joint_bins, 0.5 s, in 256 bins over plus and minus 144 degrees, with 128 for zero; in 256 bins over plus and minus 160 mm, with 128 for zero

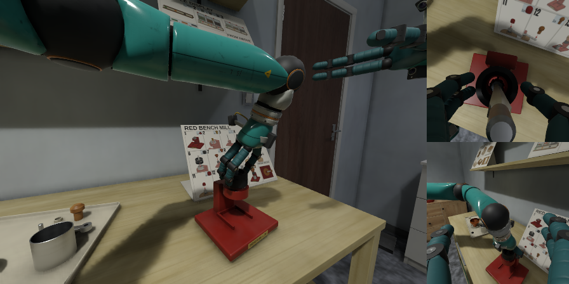R joints 48 45 9 91 121 -83 42, 489 -194 385, 11 99 -7, 99 -10 6, 126, tips 0 -75 146, 12 74 147, -12 74 147. L joints 102 13 -79 60 -108 97 26, 556 -20 146, 27 32 -91, 76 -65 0, 66, tips 0 42 146, 12 -41 146, -12 -41 147. Torso joints 480. Base. Camera 200 8 275, 99 9 -14, 9 -100 0

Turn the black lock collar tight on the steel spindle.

128 128 128 128 128 128 128 255 128 128 128 128 128 128 128 128 128 129 123 128 118 129 131 133 135 128 128 128 128 128 128 128 128 128 128 128 128 128
